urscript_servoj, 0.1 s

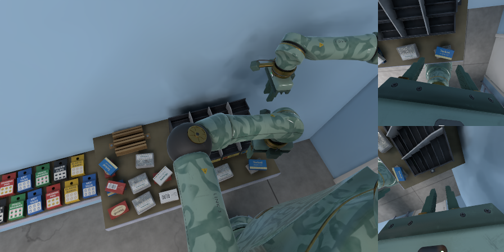R joints 99 52 -102 106 -118 99 -42, 445 -258 197, 0 0 -100, 91 -41 0, 24. L joints 95 -13 -108 93 115 -84 97, 292 -127 125, 0 0 -100, -53 -85 0, 78. Torso joints 446. Base. Camera 172 260 869, 40 -27 -87, -52 -85 3
servoj([1.7306, 0.9049, -1.7788, 1.8514, -2.0653, 1.7237, -0.7375]) # right
rq_move(200) # right
servoj([1.6524, -0.2221, -1.8930, 1.6249, 2.0060, -1.4651, 1.7003]) # left
rq_move(74) # left
set_torso([0.446])
set_base([0.000, 0.000, 0.0000])

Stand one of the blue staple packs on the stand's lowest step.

servoj([1.7299, 0.8998, -1.7791, 1.8458, -2.0648, 1.7244, -0.7385]) # right
servoj([1.6512, -0.2184, -1.8927, 1.6247, 2.0055, -1.4644, 1.6963]) # left
set_base([-0.007, -0.015, 0.0075])
